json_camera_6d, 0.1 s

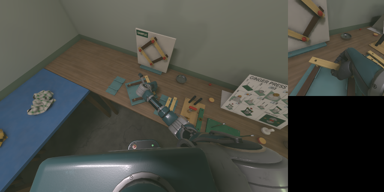R 53 -99 839, -17 -9 98, 95 -28 13, 11, tips 15 28 124, 15 63 125, 7 45 63, -10 42 56, -22 41 51. Base. Head -4 62. Camera 765, 0 -47 -88
{"arm": {"position": [0.053, -0.099, 0.839], "rotation": [-0.265, -0.955, -0.134, 0.950, -0.283, 0.134], "gripper": 0.011, "thumb": [0.015, 0.028, 0.124], "index": [0.015, 0.063, 0.125], "middle": [0.007, 0.045, 0.063], "ring": [-0.010, 0.042, 0.056], "little": [-0.022, 0.041, 0.051]}, "base": [0.000, 0.000, 0.000], "head": [-0.062, 1.082]}

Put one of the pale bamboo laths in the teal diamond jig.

{"arm": {"position": [0.054, -0.093, 0.850], "rotation": [-0.272, -0.953, -0.134, 0.947, -0.290, 0.139], "gripper": 0.000, "thumb": [0.016, 0.044, 0.120], "index": [0.018, 0.048, 0.120], "middle": [0.006, 0.045, 0.063], "ring": [-0.010, 0.043, 0.056], "little": [-0.021, 0.041, 0.051]}, "base": [0.000, 0.000, 0.000], "head": [-0.063, 1.082]}
